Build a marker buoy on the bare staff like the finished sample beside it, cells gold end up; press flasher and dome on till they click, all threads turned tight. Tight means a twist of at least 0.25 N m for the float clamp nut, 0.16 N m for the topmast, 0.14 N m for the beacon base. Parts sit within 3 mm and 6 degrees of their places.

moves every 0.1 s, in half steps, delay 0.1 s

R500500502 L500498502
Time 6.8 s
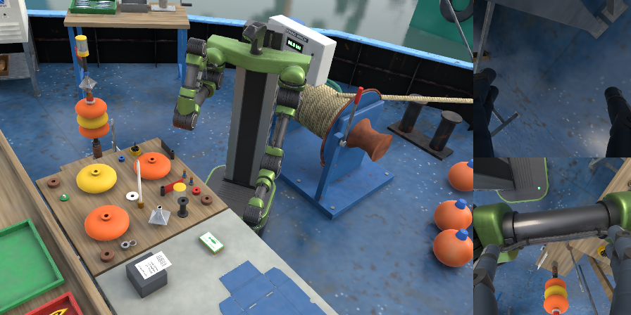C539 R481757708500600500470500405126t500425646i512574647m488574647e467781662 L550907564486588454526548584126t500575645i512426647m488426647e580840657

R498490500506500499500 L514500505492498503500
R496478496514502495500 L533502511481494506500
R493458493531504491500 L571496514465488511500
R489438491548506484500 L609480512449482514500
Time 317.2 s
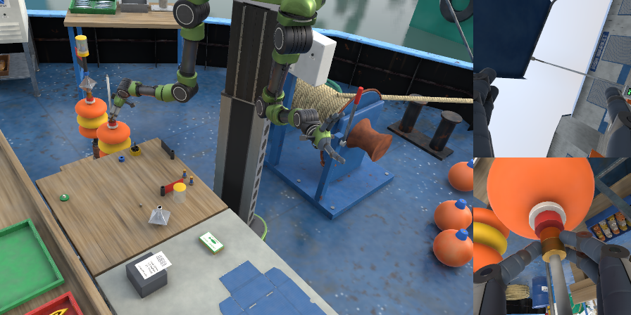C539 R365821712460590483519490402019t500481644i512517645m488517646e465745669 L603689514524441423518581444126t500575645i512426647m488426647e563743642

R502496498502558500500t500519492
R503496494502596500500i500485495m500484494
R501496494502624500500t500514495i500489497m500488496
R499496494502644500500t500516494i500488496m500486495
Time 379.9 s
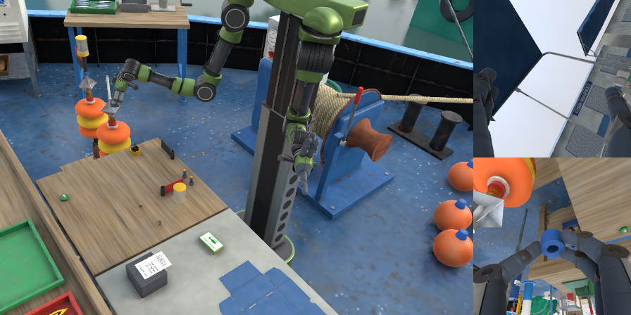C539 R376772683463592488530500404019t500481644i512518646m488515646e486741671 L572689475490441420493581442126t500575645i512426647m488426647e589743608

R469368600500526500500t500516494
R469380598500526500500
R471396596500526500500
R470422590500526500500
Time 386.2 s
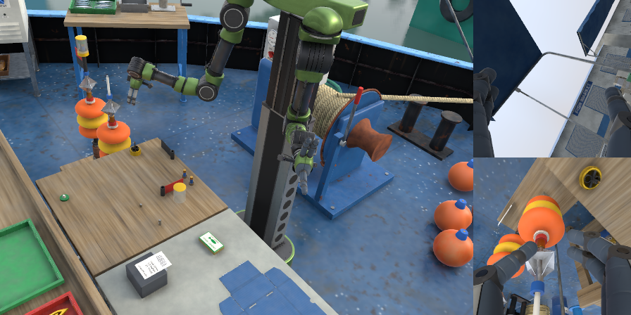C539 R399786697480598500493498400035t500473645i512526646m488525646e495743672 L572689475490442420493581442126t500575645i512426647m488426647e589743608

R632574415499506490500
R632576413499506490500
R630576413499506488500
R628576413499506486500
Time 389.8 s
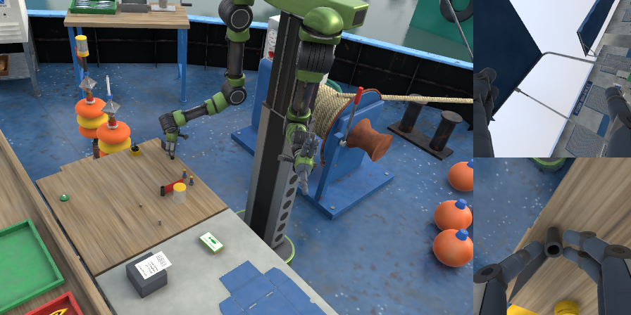C539 R451835663500600500481500402021t500481645i512520646m488518646e523745673 L572689475490442420493581442126t500575645i512426647m488426647e589743608

Rt500505500i500496500m500495500
Rt500499500i500496500m500498500
Rt500499500i500496501m500500499
Ri500496500
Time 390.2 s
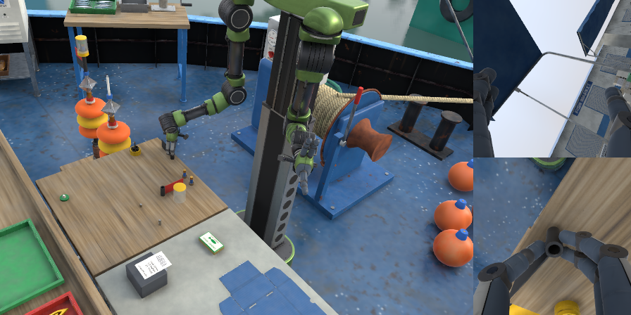C539 R451835663500600500481500402016t500483646i512516646m488516647e523745673 L572689475490442420493581442126t500575645i512426647m488426647e589743608

Ri500495500m500501500
Rt500504499i500498499m500497500
Rt500510496i500494497m500493498
Rt500515494i500491496m500489496
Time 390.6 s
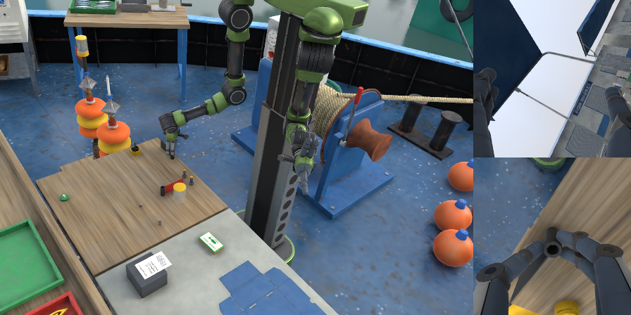C539 R451835663500600500481500402016t500482646i512514647m488516647e523745673 L572689475490442420493581442126t500575645i512426647m488426647e589743608

Ri500490496
Rt500509496i500492497m500492497
hold
hold
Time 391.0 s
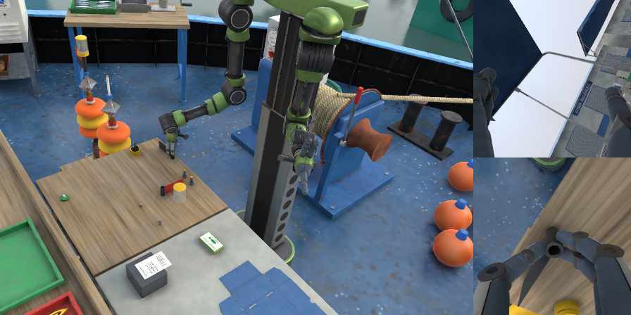C539 R451835663500600500481500402011t500485644i512513646m488514646e523745673 L572689475490442420493581442126t500575645i512426647m488426647e589743608

Rt500509497
hold
R500500502
hold
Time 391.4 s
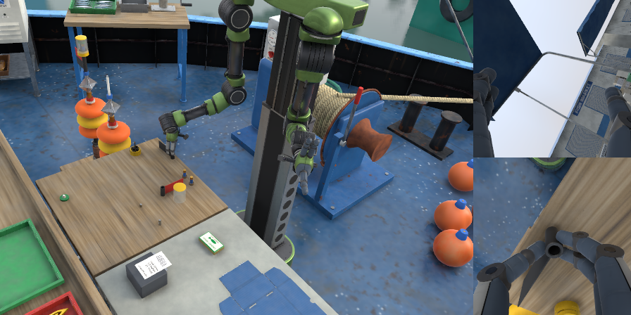C539 R451835663500600500481500402012t500485644i512513646m488514646e523745673 L572689475490442420493581442126t500575645i512426647m488426647e589743608

hold
hold
R500484502
R500468504
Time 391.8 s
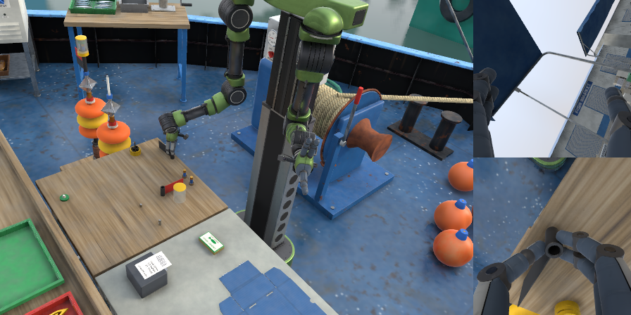C539 R451834663500600500481500402012t500485644i512513646m488514646e523745673 L572689475490442420493581442126t500575645i512426647m488426647e589743608

R497450514
R493438532
R485426559
R476418588
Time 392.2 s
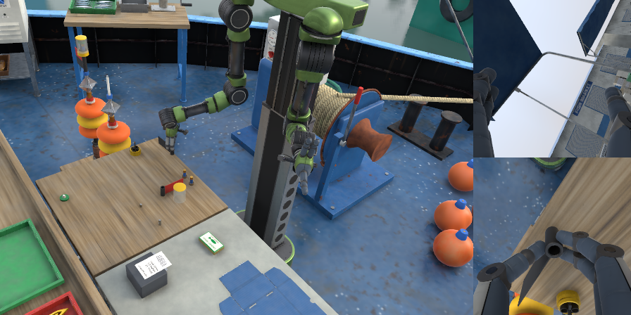C539 R450828666500600500481500402012t500485644i512513646m488514646e525745673 L572689475490442420493581442126t500575645i512426647m488426647e589743608

R470414614
R467414630t500510496i500491496m500491496
R464412639t500512496i500489496m500489496
R461412641t500513495
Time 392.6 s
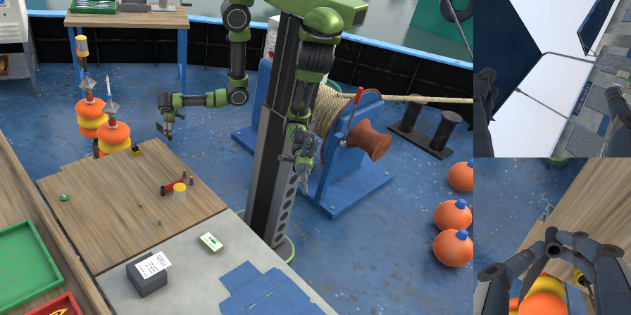C539 R445815682500600499481499402011t500485644i512513646m488514646e527745671 L572689475490441420493581442126t500575645i512426647m488426647e589743608

R461410643i500489496m500489496
R461408643
R461408643
R459408643
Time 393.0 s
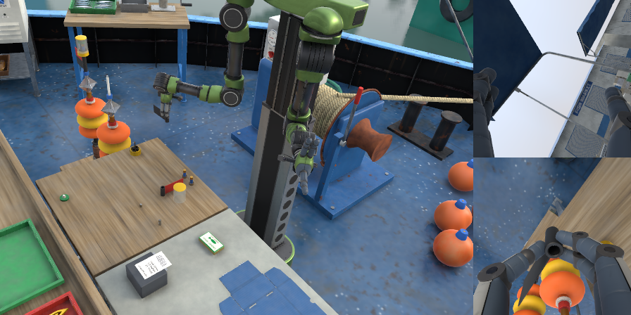C539 R438800706500600499481499402011t500485645i512513646m488514646e518746669 L572689475490442420493581442126t500575645i512426647m488426647e589743608

R460410639
R462414635
R465422623
R470430608t500508497i500492497m500493497
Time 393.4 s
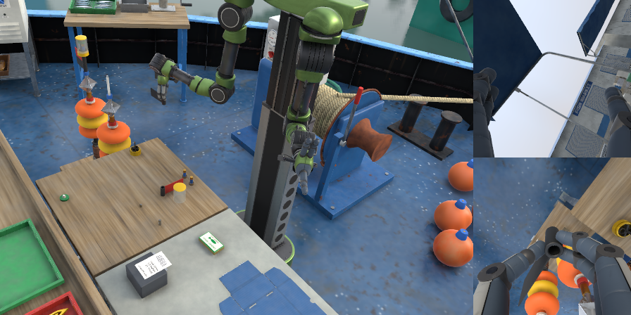C539 R432788724500600499481499402011t500485645i512513646m488514646e509745673 L572689475490441420493581442126t500575645i512426647m488426647e589743608

R476442588
R482452569
R488468545
hold
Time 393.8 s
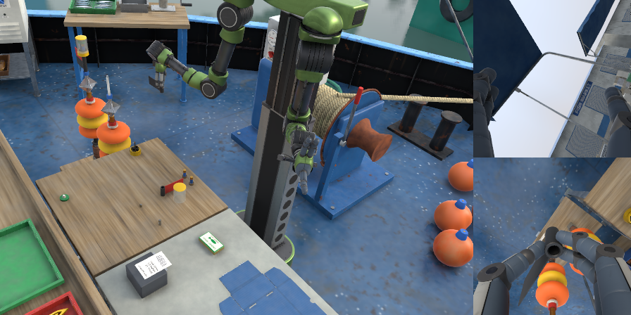C539 R428779738500600499481499402011t500485645i512513646m488514646e498744679 L572689475490441420493581442126t500575645i512426647m488426647e589743608

R499492510502500500500
hold
hold
hold
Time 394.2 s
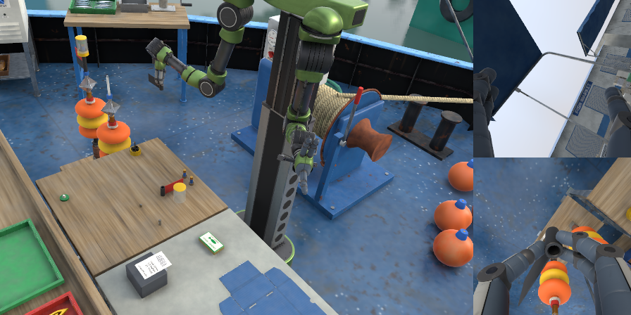C539 R427778740500600500481500402011t500485645i512513646m488514646e496743681 L572689475490441420493581442126t500575645i512426647m488426647e589743608

B500500504
B500500515
B499500531
B499500547
B498499560
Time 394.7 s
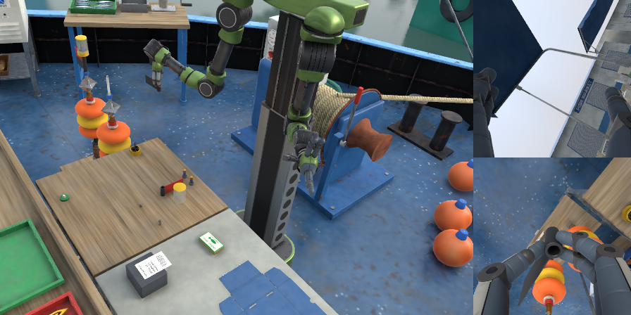C539 R423778734500600500485500401011t500485645i512513646m488514646e495743678 L579689476493441419495581442126t500575645i512426647m488426647e590743609

B498499568
B498499572
B499500571
B499500567
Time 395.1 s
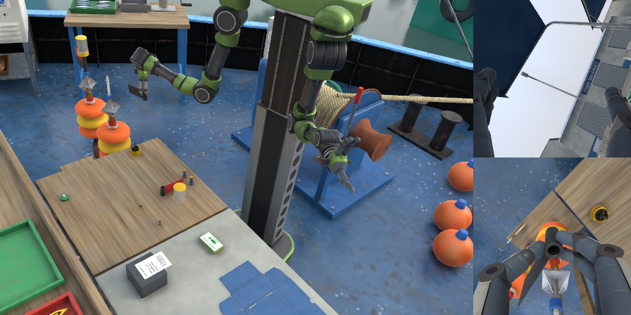C539 R407778702500600500506500400011t500485645i512513646m488514646e488743661 L614689483511441420508581442126t500575645i512426647m488426647e597743617

B499500558
B498500545
B499500529
B500500513
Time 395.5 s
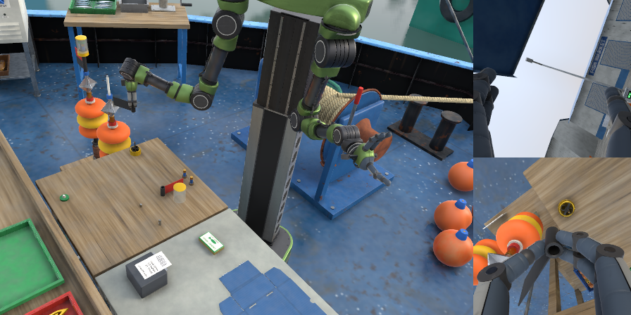C539 R400778678500600500521500402011t500485645i512513646m488514646e487743652 L637689492522442422516581444126t500575645i512426647m488426647e600743621

hold
hold
hold
hold
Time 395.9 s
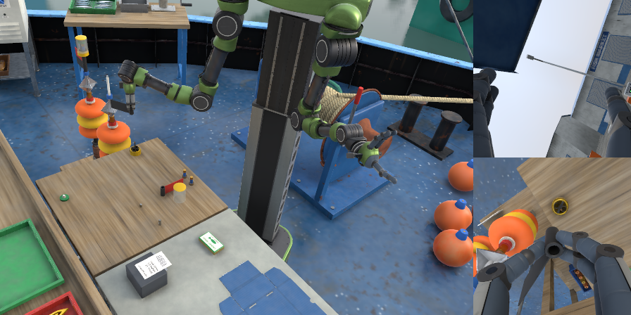C539 R399778675500600500523500403011t500485645i512513646m488514646e486743650 L640689494524441423517581444126t500575645i512426647m488426647e600743622

hold
hold
R485478515500502500500
R465456529500504500500
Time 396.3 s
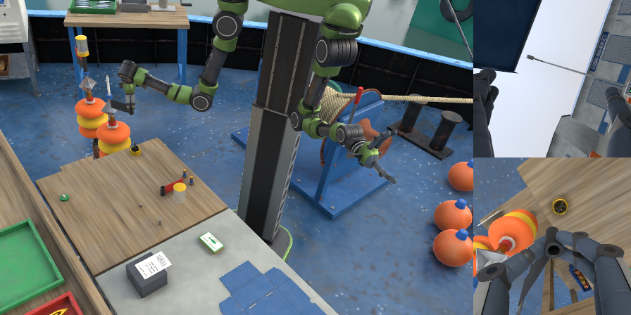C539 R399778675500600500523500403011t500485645i512513646m488514646e486743650 L640689494524441423517581444126t500575645i512426647m488426647e600743622

R442428545500506500500
R427412556500510500500
R416398561500512500500
R412390565500518500500
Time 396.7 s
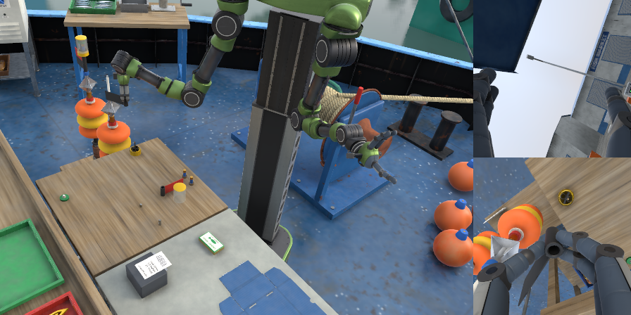C539 R390768681500600500519500402011t500485645i512513646m488514646e477740652 L640689494524441423517581444126t500575645i512426647m488426647e600743622

R410388562500522500500
R410388562500526502500
R416398561502528502500
R422410561502532502500
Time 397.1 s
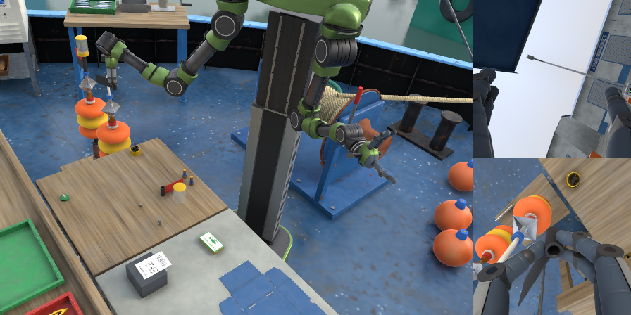C539 R374750691500600500506500400011t500485645i512513646m488514646e453727659 L640689494524441423517581444126t500575645i512426647m488426647e600743622

R432430566500534500500
R441448573500538500500
R459470579500538500500
R477486578500538502500
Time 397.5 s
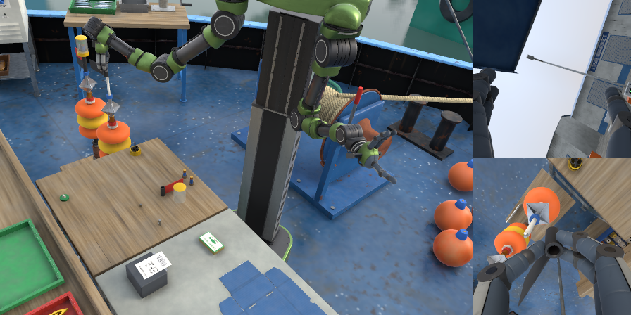C539 R365742700500600500490500401011t500485645i512513646m488514646e443717663 L640689494524441423517581444126t500575645i512426647m488426647e600743622

R496500570500534502500
R509510557502530502500
R513510537502522500500
R510506521
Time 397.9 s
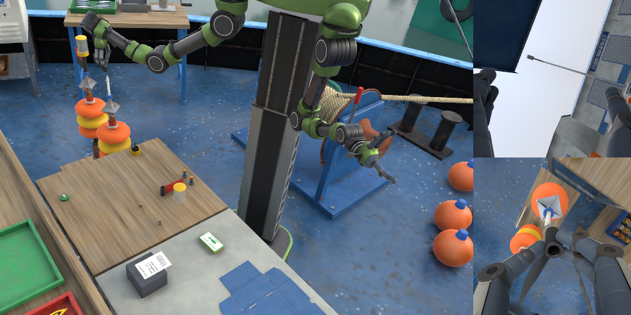C539 R363742711500600500471500404011t500485645i512513646m488514646e438710670 L640689494524441423517581444126t500575645i512426647m488426647e600743622

hold
hold
hold
hold
hold
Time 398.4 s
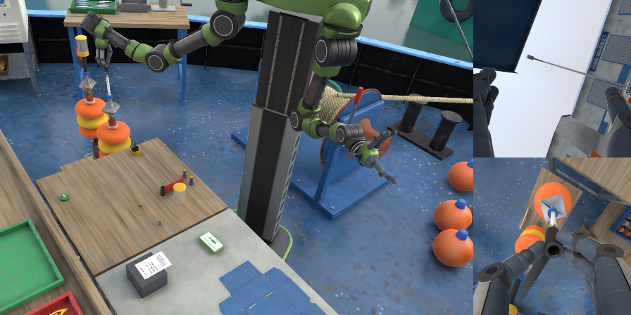C539 R364742712500600500468501405011t500485645i512513646m488514646e437709670 L640689494524441423517581444126t500575645i512426647m488426647e600743622

R506498501
R506496501
hold
hold
R504498500
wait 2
R504506498498500504500
R506514499495500508500
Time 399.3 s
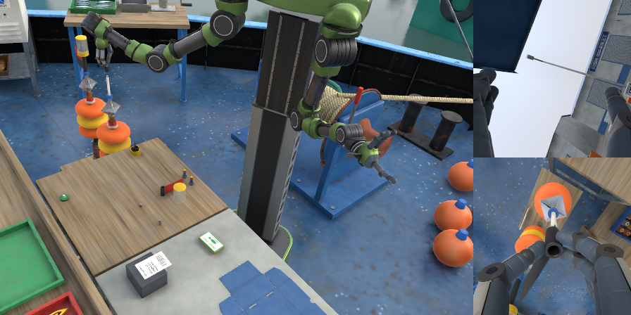C539 R364742712500600500468500405011t500485645i512513646m488514646e438710670 L640689494524441423517581444126t500575645i512426647m488426647e600743622

R506524499
R506526499495500506500
R504530500
R504530500
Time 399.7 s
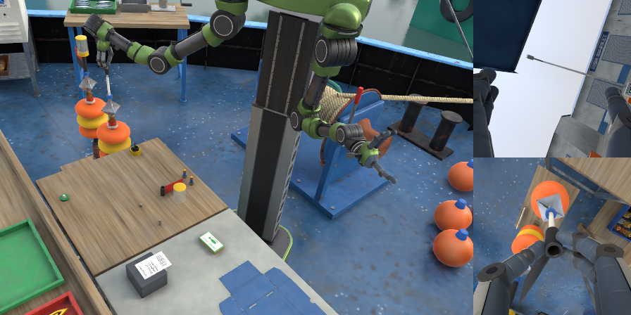C539 R364747712497600498468497405011t500485645i512513646m488514646e440712670 L640689494524441423517581444126t500575645i512426647m488426647e600743622

R502534500
R502542500
R502562500
R504584500
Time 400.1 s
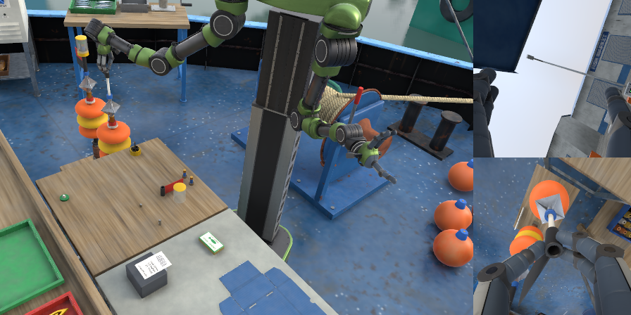C539 R364752712497600498468497405011t500485645i512513646m488514646e440713670 L640689494524441423517581444126t500575645i512426647m488426647e600743622

R504598500
R504602500
R504590500i500491496m500491497
R504574500t500510496i500489495m500490496
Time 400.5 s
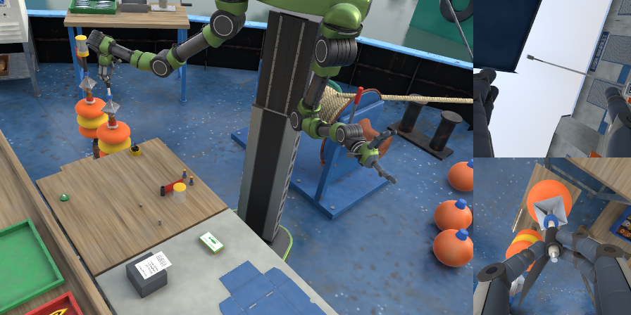C539 R364768712497600498468497405011t500485645i512513646m488514646e442715669 L640689494524441423517581444126t500575645i512426647m488426647e600743622

R504552500t500512496i500488495m500489496
R504536500t500508497i500492497m500493497
hold
hold
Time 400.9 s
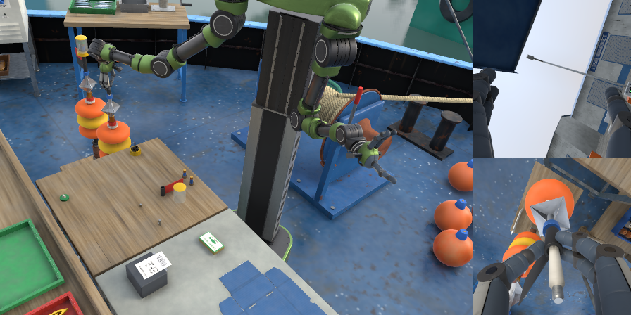C539 R364775712497600498468497405011t500484645i512513646m488513646e443715669 L640689494524441423517581444126t500575645i512426647m488426647e600743622

R502502500
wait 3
Rt500506498i500494498m500495498
R504498500t500502499i500498499m500498499
Rt500499500i500501500m500501500
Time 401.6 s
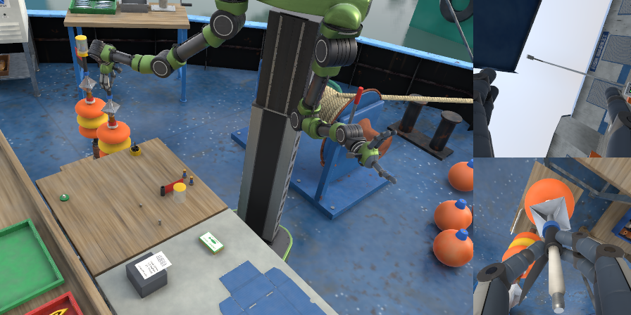C539 R364776712497600498468497405012t500484645i512513646m488514646e442715669 L640689494524441423517581444126t500575645i512426647m488426647e600743622

Rt500498500i500502500m500502500
Rt500497500i500503500m500503500
Rt500496500i500504500m500504500
Rt500492500i500511500m500510500
Rm500509501
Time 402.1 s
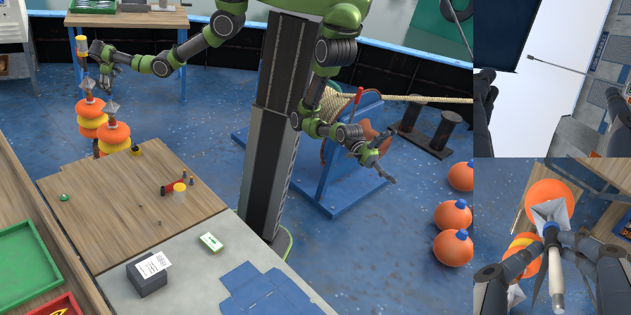C539 R364776712497600498468497405018t500481645i512516646m488517646e443715669 L640689494524441423517581444126t500575645i512426647m488426647e600743622

Rt500495501i500507501
Ri500503501
R502496500t500498500
R502486500i500501500
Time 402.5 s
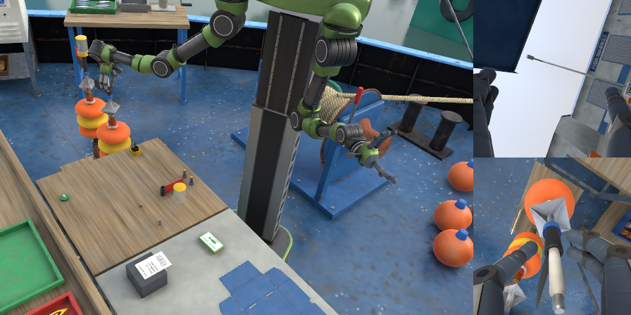C539 R364776712497600498468497405034t500474646i512525647m488525647e443715669 L640689494524441423517581444126t500575645i512426647m488426647e600743622

R502472500
R502462500
R504456500
R504454500
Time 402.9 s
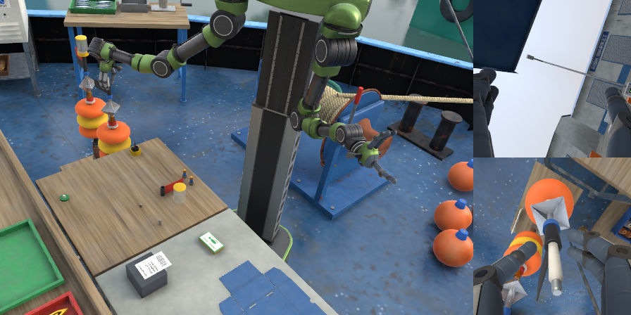C539 R364772712497600498468497405036t500473645i512526647m488525647e443715669 L640689494524441423517581444126t500575645i512426647m488426647e600743622

R504454500
R504454500
R502454500
R502454500
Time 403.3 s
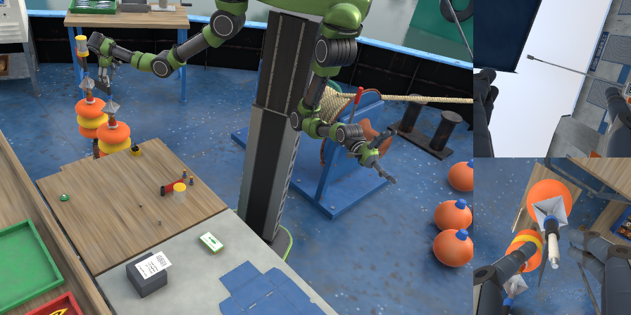C539 R364766712497600498468497405036t500473645i512526647m488525647e443715669 L640689494524441423517581444126t500575645i512426647m488426647e600743622

R502454502
R504454500
R504454500
R504452500500498500500
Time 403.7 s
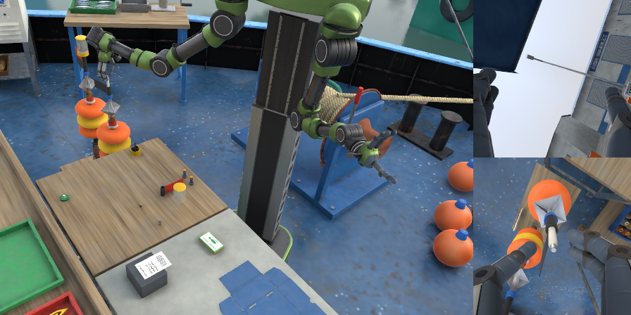C539 R364759712497600498468497405036t500473645i512526647m488525647e442715670 L640689494524441423517581444126t500575645i512426647m488426647e600743622

R506454497500494500500
R521458486500484498500
R539468469500476498500
R567482448500468498500
